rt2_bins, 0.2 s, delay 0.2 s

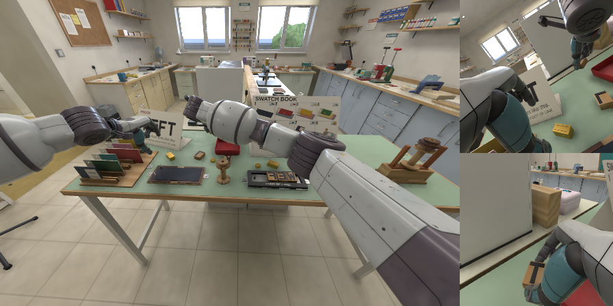R 1009 -12 88, 50 16 -85, 38 -92 5, 26, tips 22 25 153, 22 90 154, 9 54 81. L 831 248 131, 35 -14 -93, -90 24 -37, 49, tips 21 -10 153, 21 -105 155, 9 -54 93. Camera 238 -10 476, 80 -10 -59, -12 -99 0

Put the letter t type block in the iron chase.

0 95 111 133 116 130 149 230 128 128 128 128 128 128 128 129 127 133 128 122 114 136 150 150 128 128 128 128 128 128 128 128 128
